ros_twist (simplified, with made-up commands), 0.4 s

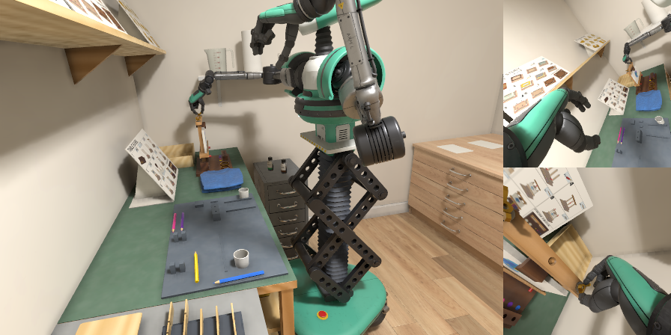R 482 -667 1068, -12 -43 -89, 99 -9 -9, 8, tips 14 31 124, 16 63 126, 6 44 75, -10 40 66, -21 39 60. L 300 303 1326, 30 -40 -87, -51 71 -50, 57, tips 15 -11 124, 23 -83 126, 6 -82 126, -10 -40 66, -21 -39 59. Base. Camera 488 1038 1315, -16 -93 -34, -98 19 -8

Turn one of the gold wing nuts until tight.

right_twist: {linear: {x: 0.001, y: -0.006, z: 0.001}, angular: {x: 0.73, y: -0.46, z: -1.91}}
right_gripper: {position: 0.005}
right_thumb: {thumb_x: 0.003, thumb_y: 0.001, thumb_z: 0.000}
right_index: {index_x: -0.001, index_y: -0.001, index_z: -0.002}
right_middle: {middle_x: 0.000, middle_y: 0.000, middle_z: 0.000}
right_ring: {ring_x: 0.000, ring_y: 0.000, ring_z: 0.000}
right_little: {little_x: 0.000, little_y: 0.000, little_z: 0.000}
left_twist: {linear: {x: 0.000, y: 0.000, z: 0.000}, angular: {x: 0.00, y: 0.00, z: 0.00}}
left_gripper: {position: 0.057}
left_thumb: {thumb_x: 0.000, thumb_y: 0.000, thumb_z: 0.000}
left_index: {index_x: 0.000, index_y: 0.000, index_z: 0.000}
left_middle: {middle_x: 0.000, middle_y: 0.000, middle_z: 0.000}
left_ring: {ring_x: 0.000, ring_y: 0.000, ring_z: 0.000}
left_little: {little_x: 0.000, little_y: 0.000, little_z: 0.000}
cmd_vel: {linear: {x: 0.000, y: 0.000}, angular: {z: 0.000}}
